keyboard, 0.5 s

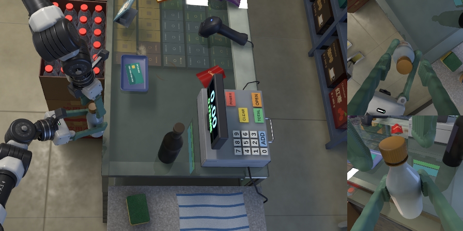R -50 1254 523, 83 38 40, 49 -15 -86, 43. L -64 1170 531, 16 98 -7, 72 -17 -67, 50. Camera 2309, 14 91 40, 99 -15 0

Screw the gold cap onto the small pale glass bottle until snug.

R> d7 f2 s11 i1 q2 j1 x9 L> a13 r45 w15
